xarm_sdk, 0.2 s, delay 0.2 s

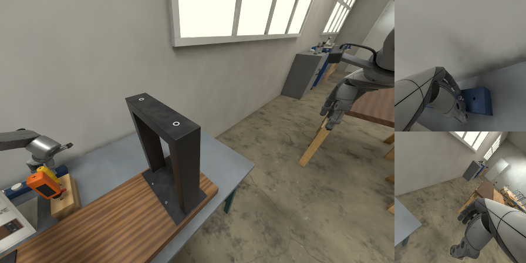R 444 -383 1094, 0 0 -100, 78 -62 0, 62, tips 12 12 134, 25 90 135, 6 90 135, -11 91 131. L 581 758 695, -18 12 -98, -29 -95 -6, 10, tips 17 -32 122, 18 -70 124, 7 -47 80, -11 -44 71. Base. Head -2 37. Camera 141 -2 1290, 79 -3 -61, -4 -100 0
right.set_servo_cartesian([444.0, -382.5, 1094.4, -179.9, 0.2, 51.5])
right.set_gripper_position(507)
right.move_thumb(12.3, 12.1, 134.0)
right.move_index(24.6, 90.4, 135.2)
right.move_middle(6.3, 90.1, 135.0)
right.move_ring(-11.2, 90.5, 131.1)
left.set_servo_cartesian([580.7, 757.7, 695.1, -176.2, 11.9, -16.4])
left.set_gripper_position(85)
left.move_thumb(16.6, -31.8, 122.2)
left.move_index(18.0, -69.9, 124.2)
left.move_middle(7.1, -46.8, 80.2)
left.move_ring(-10.7, -43.5, 71.5)
base.move(0.0, 0.0, 0.0)
head.move(-2.0, 37.4)

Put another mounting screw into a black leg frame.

right.set_servo_cartesian([444.0, -382.7, 1094.4, -179.9, 0.2, 51.4])
right.move_thumb(12.0, 12.4, 133.9)
right.move_index(24.6, 90.7, 135.2)
right.move_middle(6.4, 89.9, 135.0)
right.move_ring(-11.2, 90.4, 131.1)
left.set_servo_cartesian([580.6, 757.3, 694.2, -176.2, 11.9, -16.4])
left.set_gripper_position(34)
left.move_thumb(17.7, -36.0, 121.9)
left.move_index(19.0, -63.9, 123.2)
left.move_middle(7.1, -46.8, 80.4)
left.move_ring(-10.7, -43.4, 71.5)
